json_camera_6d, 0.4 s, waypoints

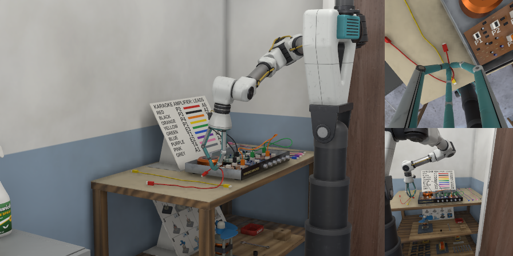R 81 140 2066, -11 97 22, 99 13 -6, 0, tips 0 -3 201, 7 6 200, -5 3 201. Base. Camera 1345, 0 -99 -15
{"arm": {"position": [0.081, 0.140, 2.066], "rotation": [0.089, -0.211, 0.974, 0.989, 0.131, -0.062], "gripper": 0.000, "thumb": [0.000, -0.003, 0.201], "index": [0.007, 0.006, 0.200], "middle": [-0.005, 0.003, 0.201]}, "base": [0.000, 0.000, 0.000]}

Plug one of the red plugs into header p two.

{"arm": {"position": [0.080, 0.180, 2.069], "rotation": [0.089, -0.210, 0.974, 0.989, 0.132, -0.061], "gripper": 0.013, "thumb": [0.000, 0.012, 0.194], "index": [-0.010, -0.006, 0.193], "middle": [0.013, -0.007, 0.192]}, "base": [0.000, 0.000, 0.000]}
